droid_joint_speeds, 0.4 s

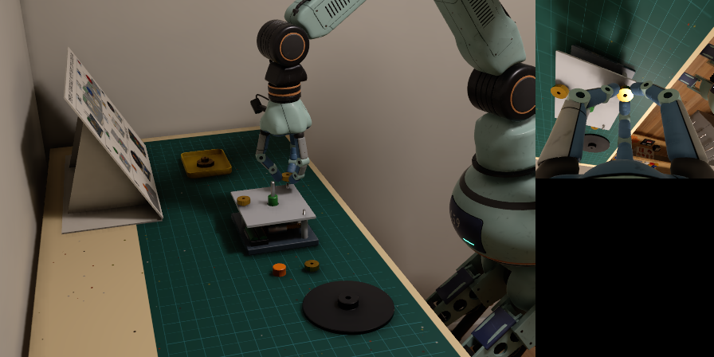R joints -11 17 96 -2 58 -162, 465 91 89, -1 0 -100, -99 11 1, 19, tips 0 -17 146, 16 9 146, -15 9 146. Torso joints 187. Base. Camera 779 1306 621, -20 -90 -40, -97 23 -3

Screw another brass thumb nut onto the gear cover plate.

[0.00, 0.03, 0.02, 0.00, -0.05, 0.00, 0.97, 0.000, 0.000, 0.000, 0.000, 0.000, 0.000, 0.000, 0.000, 0.000, 0.000, 0.000, 0.000, 0.000]
